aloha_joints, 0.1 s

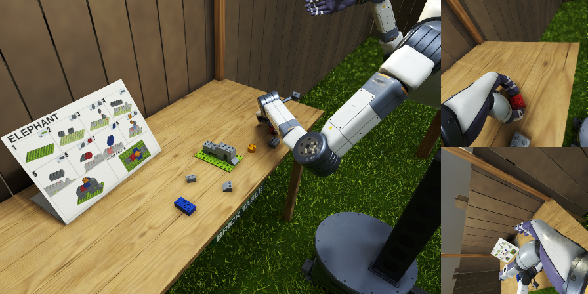R joints 33 33 -10 133 -120 66 -62, 498 -83 482, 17 98 7, 90 -12 -41, 96, tips 15 -12 123, 21 106 124, 4 106 125, -13 107 122, -28 104 102. L joints 20 41 -39 98 63 -52 -2, 488 147 28, -18 -25 -95, -81 58 0, 41, tips 15 -18 124, 24 -75 126, 6 -74 126, -10 -40 66, -21 -39 60. Torso joints 754. Base. Camera -49 1059 735, 53 -58 -62, -73 -68 0
[0.351, 0.718, -0.689, 1.715, 1.101, -0.904, -0.027, 0.43, 0.015, -0.018, 0.124, 0.024, -0.075, 0.126, 0.006, -0.074, 0.126, -0.010, -0.040, 0.066, -0.021, -0.039, 0.060, 0.567, 0.574, -0.173, 2.326, -2.098, 1.151, -1.090, 1.00, 0.015, -0.012, 0.123, 0.021, 0.106, 0.124, 0.004, 0.106, 0.125, -0.013, 0.107, 0.122, -0.028, 0.104, 0.102, 0.754, 0.000, 0.000, 0.000]

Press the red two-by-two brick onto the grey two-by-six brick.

[0.342, 0.710, -0.694, 1.695, 1.100, -0.887, -0.044, 0.34, 0.015, -0.023, 0.124, 0.024, -0.070, 0.126, 0.006, -0.068, 0.126, -0.010, -0.040, 0.065, -0.021, -0.039, 0.060, 0.567, 0.574, -0.173, 2.326, -2.097, 1.151, -1.090, 1.00, 0.015, -0.012, 0.123, 0.021, 0.106, 0.124, 0.004, 0.106, 0.125, -0.013, 0.107, 0.122, -0.028, 0.104, 0.102, 0.754, 0.000, 0.000, 0.000]
